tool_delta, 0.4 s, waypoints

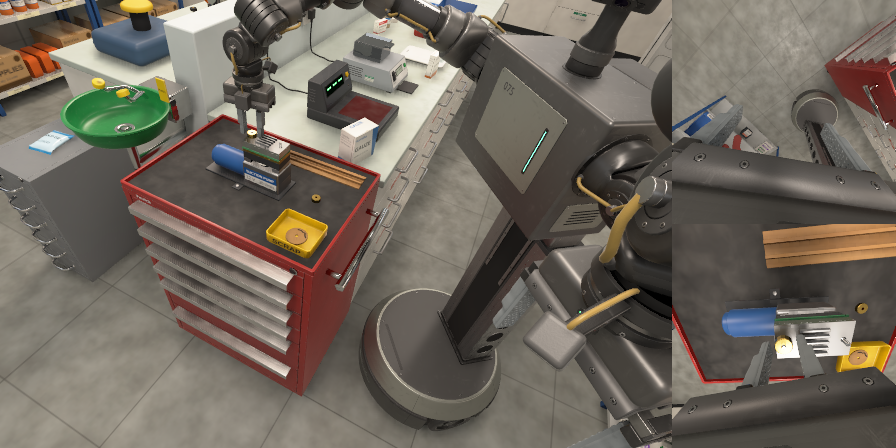R -159 529 822, 0 100 0, 96 0 -28, 34. L 220 320 136, 0 100 0, -21 0 98, 110. Camera 1576, 7 72 69, 100 -10 0

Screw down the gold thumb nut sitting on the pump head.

R500500500500500389500 L500500500
